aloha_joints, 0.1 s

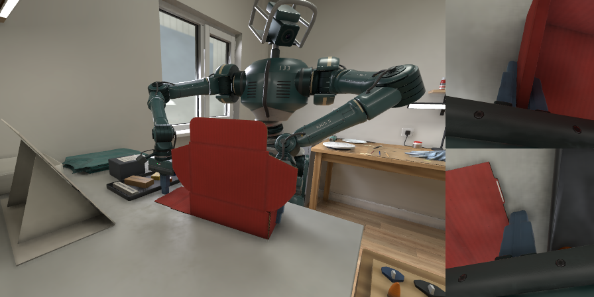R joints 78 50 -109 94 -101 62 -130, 449 -270 812, 0 0 -100, -3 -100 0, 0. L joints 84 31 -123 107 40 -57 99, 464 128 821, 45 -2 -89, -3 -100 0, 9. Torso joints 439. Base. Camera 988 218 1127, -88 -42 -22, -44 90 2
[1.462, 0.550, -2.152, 1.870, 0.696, -0.996, 1.719, 0.08, 1.360, 0.865, -1.909, 1.637, -1.765, 1.090, -2.263, 0.00, 0.439, 0.000, 0.000, 0.000]

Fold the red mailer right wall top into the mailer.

[1.453, 0.542, -2.154, 1.852, 0.710, -0.984, 1.712, 0.04, 1.358, 0.851, -1.907, 1.638, -1.764, 1.090, -2.251, 0.00, 0.438, 0.000, 0.000, 0.000]
